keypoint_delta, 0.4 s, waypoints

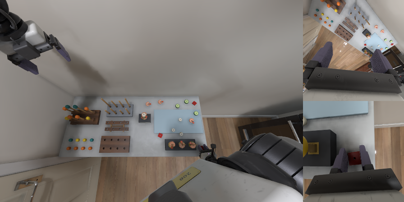R 383 902 -26, -8 74 67, 99 0 12, 31. L -333 288 251, 0 100 0, 86 0 50, 94. Base. Head -30 69. Camera 925, 0 93 36, 100 0 0

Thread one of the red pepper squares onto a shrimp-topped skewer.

R500479500504500501496500499 B500500500
